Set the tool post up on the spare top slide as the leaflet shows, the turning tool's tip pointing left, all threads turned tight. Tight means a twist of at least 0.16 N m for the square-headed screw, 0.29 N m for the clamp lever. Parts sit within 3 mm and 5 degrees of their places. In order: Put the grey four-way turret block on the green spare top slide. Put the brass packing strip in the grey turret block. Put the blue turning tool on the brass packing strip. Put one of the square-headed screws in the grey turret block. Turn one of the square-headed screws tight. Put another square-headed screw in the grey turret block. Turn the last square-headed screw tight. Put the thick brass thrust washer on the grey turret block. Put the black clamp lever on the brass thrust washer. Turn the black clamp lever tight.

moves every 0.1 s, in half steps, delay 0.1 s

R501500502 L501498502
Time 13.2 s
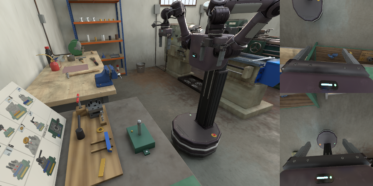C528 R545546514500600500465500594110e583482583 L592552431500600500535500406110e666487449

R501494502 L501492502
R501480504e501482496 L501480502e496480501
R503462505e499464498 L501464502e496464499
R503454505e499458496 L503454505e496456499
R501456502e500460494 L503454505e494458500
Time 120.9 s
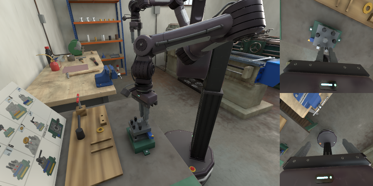C528 R493533514500600500534500594110e567469542 L502593369500600500424500565017e573501360

L503498503500384500500
L502498501500384500500e496498499
L502498501500384500500
L502498501500384500500
L503498503500384500500e496498501
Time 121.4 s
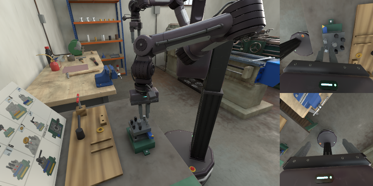C528 R493533514500600500534500594110e567469542 L502592369500600500404500470017e573501360

L504498501500384500500e494488507
L504498501500386500500
L502498501500396500500
L502498501500414500483e493492502
L504498501500450500500
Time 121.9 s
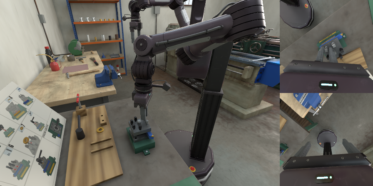C528 R493533514500600500534500594110e567469542 L502592369500600500478500402017e573502359

L503498503500484500500
hold
L502498501500500500500
hold
L502498501500506500500
L502498501500538500500
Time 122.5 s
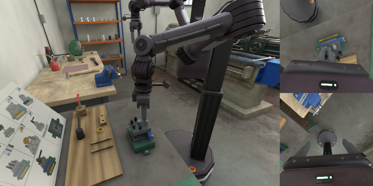C528 R493533514500600500534500594110e567469542 L502592369500600500493500400009e573500360

L502498501500572500500e495482509
L502498501500596500500
L502498501500610500500
L502498501499616502500
L502498501499616502500e498498501
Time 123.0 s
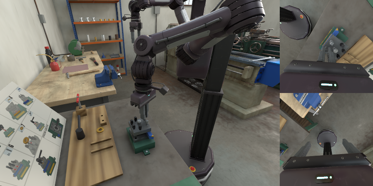C528 R493533514500600500534500594110e567469542 L502592369500600500422500438009e572495363

L502498501500616500500
L502498501500616500500e496500499
L502498501499616502500e500510494
L502498501499616502500
L502498501499616502500e496498501
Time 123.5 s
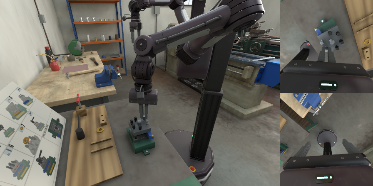C528 R493533514500600500534500594110e567469542 L502593369500600500410500543009e572495363

L502498501500616500500e497508495
L502498501500616500500
L502498501499616502500e498500499
L502498501499616502500e499506496
L502498501500616500500
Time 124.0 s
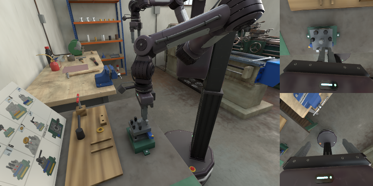C528 R493533514500600500534500594110e567469542 L502593369500600500500500600009e572495363

L502498501500616500500e499502498
L502498501500616500500e499506496
L502498501500618500500
L502498501500616500500e497502497
L502498501500604500500
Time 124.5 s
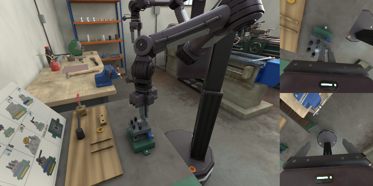C528 R493533514500600500534500594110e567469541 L502593369500600500590500543009e572495363

L502498501500586500510e498496501
L502498501500550500508
L502498501500516500500
hold
hold
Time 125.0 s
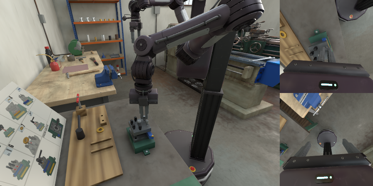C528 R493533514500600500534500594110e567469541 L502593369500600500600500493009e571495363

hold
hold
hold
L504498501500476500500
L504498501500446500500
L502500501499418502500
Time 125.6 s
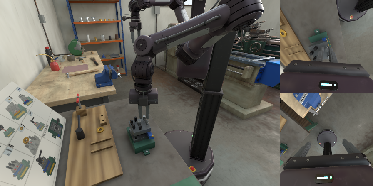C528 R493533514500600500534500594110e567469541 L502593369500600500600500506017e572495363

L502500501499396502500
L503498503500386500500
L503498503500384500500
L502498501500384500500e500526484
L502498501500384500500e499518489
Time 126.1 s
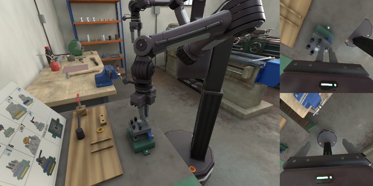C528 R493533514500600500534500594110e567469541 L502593369500600500556500583017e573499361

L502498501500384500500e496496501
L504498501500384500500
L503498503500384500500
L501498502500384500500e496496501
L502498501500384500500
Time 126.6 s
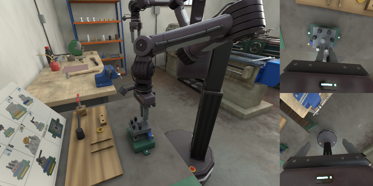C528 R493533514500600500534500594110e567469542 L502593369500600500450500587017e573502359

L504498501500388500500
L502498501500408500500e496498501
L502498501500434500483e492482508
L503498503500466500500
L503498503500490500500
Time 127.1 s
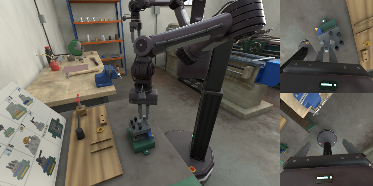C528 R493533514500600500534500594110e567469542 L502593369500600501401500512017e573500360

L502498501
hold
hold
L502498501498506501500
L502498501499534502500
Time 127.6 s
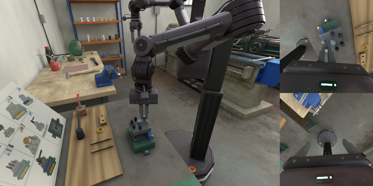C528 R493533514500600500534500594110e567469542 L502593369500600501400500508009e573500360

L502498501500566500500
L502498501500592500500
L502498501500608500500
L502498501499614502500
L502498501499616502500e497496503
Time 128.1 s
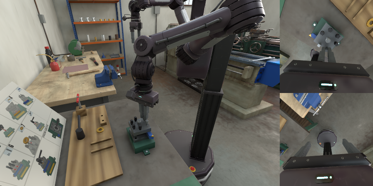C528 R493533514500600500534500594110e566469542 L502593369500600500435500576009e572495363

L502498501500616500500e497506495
L502498501500614500500
L502498501499606502500e496500501
L502498501499596502500e500510494
L502498501500588500500
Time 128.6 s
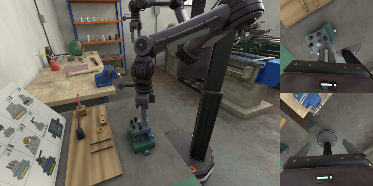C528 R493533514500600500534500594110e567469542 L502593369500600500527500596009e572495363

L502498501500582500500
L502498501500574500500e499504498
L501498502500564500500e501516490
L501498502500554500500
L501498502499546502500
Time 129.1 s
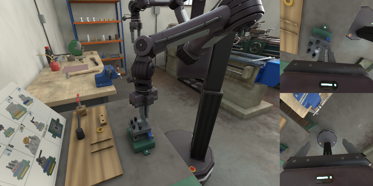C528 R493533514500600500534500594110e567469541 L502593369500600500587500548009e572496363

L502498501499538502500
L502498501500530500500
L501498502502526501500
L501498502502524501500
L501498502500518500500
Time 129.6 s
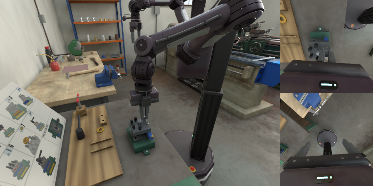C528 R493533514500600500534500594110e567469542 L502593369500600500598500520010e571494364

L501498502500514500500
hold
L501498502499504502500
hold
hold
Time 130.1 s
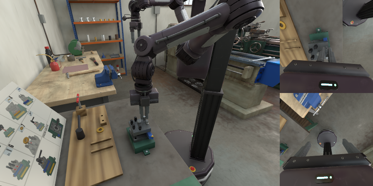C528 R493533514500600500534500594110e567469542 L502593369500600500599500512010e571493364

L501498502500502500510
L501498502500502500508
hold
hold
L504498501
hold
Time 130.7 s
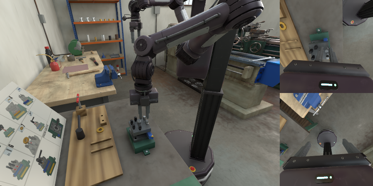C528 R493533514500600500534500594110e567469542 L502593369500600500599500511018e571493364

L504492499500500500531
L502480501
L493474502500496500500
L476476504500488500500
L446486508500476500500e447516482
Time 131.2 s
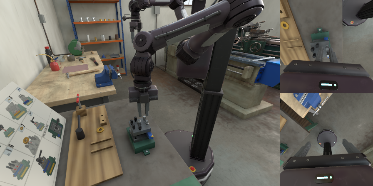C528 R493533514500600500534500594110e567469542 L500589369500600500599500514021e572493365

L414494512500462500500e413526477
L393498514500454500500e391516491
L384498514500452500500e384516502
L390502516499452502500e389528505
L403508515499456502500
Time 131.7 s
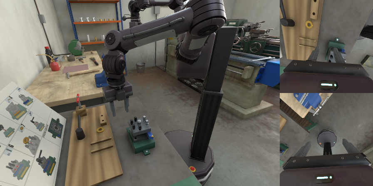C528 R493533514500600500534500594110e567469542 L470588373501600501584499555049e542499362

L412512511499462502500
L423536510499466502500e415518531
L433568509499472502500e421522532
L457578507498482501500
L482570504
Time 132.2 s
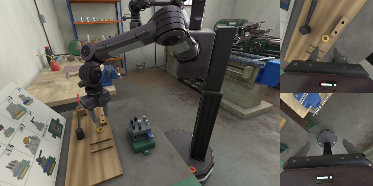C528 R493533514500600500534500594110e567469542 L450602375501600500564499577049e521505369

L498544501
L504516501
hold
L503498503499500502500
hold
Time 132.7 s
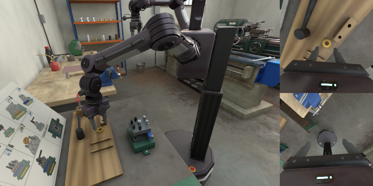C528 R493533514500600500534500594110e567469542 L450608375500600500564500577049e519508369

hold
hold
hold
hold
hold
L504504501
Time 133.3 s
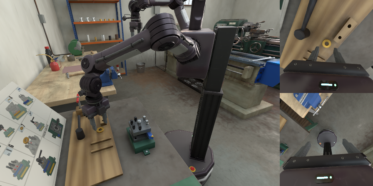C528 R493533514500600500534500594110e567469542 L450608375500600500563500577049e519508369

L504514501
L504528501
L502536501
L502528501
L502516501
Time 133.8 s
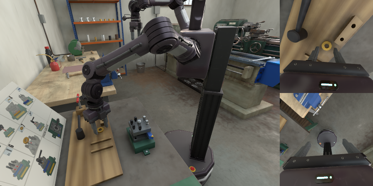C528 R493533514500600500534500594110e567469542 L450616375500600500564500577049e517511369

hold
hold
L503498503502500501460
L504498501502500501460
L504498501500500500460
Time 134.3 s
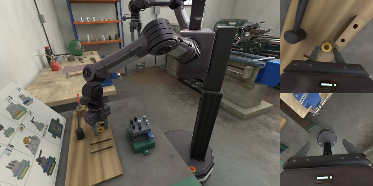C528 R493533514500600500534500594110e567469542 L450617375500600501563500577049e517512369

hold
hold
L504498501500500500460
hold
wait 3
L504486501
